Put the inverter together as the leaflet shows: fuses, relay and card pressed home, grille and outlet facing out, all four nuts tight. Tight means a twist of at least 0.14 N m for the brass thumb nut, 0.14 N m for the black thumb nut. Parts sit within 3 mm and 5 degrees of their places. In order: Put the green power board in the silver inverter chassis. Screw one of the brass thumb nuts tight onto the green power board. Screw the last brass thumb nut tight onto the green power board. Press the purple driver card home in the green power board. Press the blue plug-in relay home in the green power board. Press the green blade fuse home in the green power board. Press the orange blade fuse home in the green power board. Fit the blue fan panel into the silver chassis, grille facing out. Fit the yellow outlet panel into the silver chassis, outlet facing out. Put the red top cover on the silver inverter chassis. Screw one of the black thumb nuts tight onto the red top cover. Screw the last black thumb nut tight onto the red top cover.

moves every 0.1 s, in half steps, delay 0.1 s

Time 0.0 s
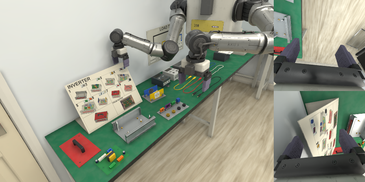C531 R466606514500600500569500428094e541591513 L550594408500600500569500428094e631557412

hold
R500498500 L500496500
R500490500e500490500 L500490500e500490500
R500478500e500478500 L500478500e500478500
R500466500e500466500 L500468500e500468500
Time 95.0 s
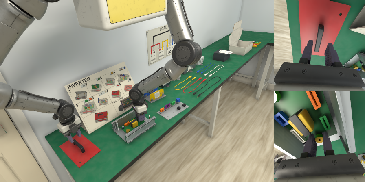C531 R489666447500600500461500592019e547566426 L407656409500600499569500573034e371549367

R500500500500536500500e500500502
R500500500500536500500
hold
hold
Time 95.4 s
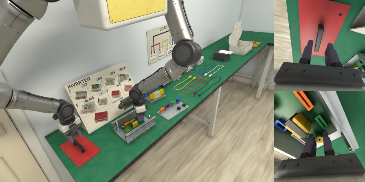C531 R489666447500600500479500598020e546565426 L407656409500600499569500573034e371549367

hold
R500500500500502500510
R500500500500502500508
hold
R500500500500500500500
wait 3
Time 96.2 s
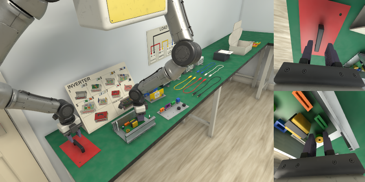C531 R489666447500600500480500598022e546565426 L407656409500600499569500573034e371549367

hold
R502494502
R507474505500498500500
R523458512500494500493
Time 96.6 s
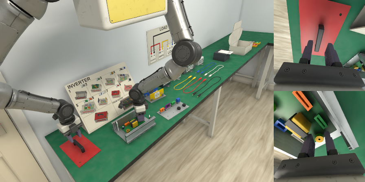C531 R489665448500600500480500598028e546565426 L406656409500600499569500573034e371549367

R548452526500486500500e567482510
R571456540500480500500e587482529
R585466549500476500500e591480542
R589476551500476500500e591478550
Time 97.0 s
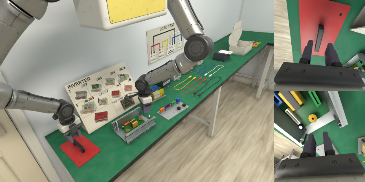C531 R501655454500600500469500595021e559561427 L407656409501600499569500573034e371549367

R589482551500476500500e588478557
R589486551500474500500e583474562
R589492553500474500500e578472567
R585498549500476500500e568472569
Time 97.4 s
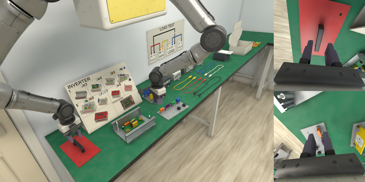C531 R520651465500600500451500587021e578556439 L407656409500600499569500573034e371549367

R569504540500480500500e552476559
R550510529500486500500e530486543
R525520514e508500523
R507522503
